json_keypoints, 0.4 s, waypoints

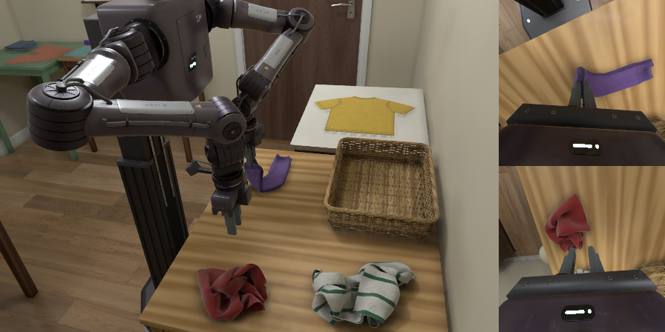R 325 -323 191, 0 1 -100, 0 100 1, 24. L 231 88 98, 3 0 -100, 43 90 2, 3. Base. Camera 621 -984 820, -29 79 -54, 95 30 -8
{"right": {"points": [325.7, -323.8, 311.0, 325.2, -345.0, 190.8, 325.4, -301.1, 191.1]}, "left": {"points": [228.0, 87.4, 217.8, 236.5, 98.5, 98.1, 226.4, 77.4, 97.7]}, "base": [0.0, 0.0, 0.000]}

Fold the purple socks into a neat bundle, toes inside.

{"right": {"points": [325.3, -323.4, 311.0, 324.9, -344.9, 190.9, 325.7, -301.0, 191.0]}, "left": {"points": [259.7, 139.5, 215.5, 262.7, 144.1, 95.2, 259.5, 124.4, 96.1]}}
